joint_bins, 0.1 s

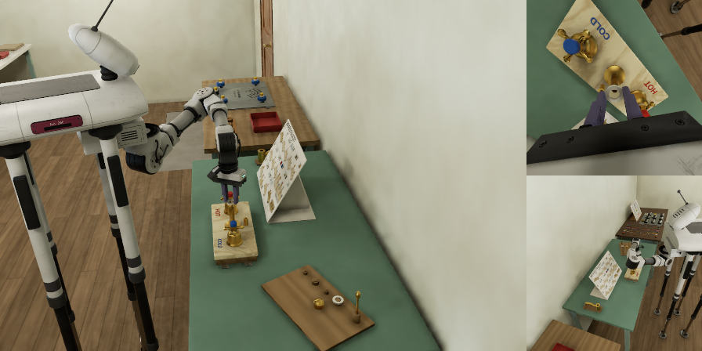R joints -33 107 80 139 72 84 -145, 482 -195 160, 1 0 -100, -64 77 0, 30. Torso joints 673. Base. Camera -46 -1555 1027, 39 79 -47, 89 -45 -3

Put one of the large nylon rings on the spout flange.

129 127 132 129 131 126 127 49 128 128 128 128
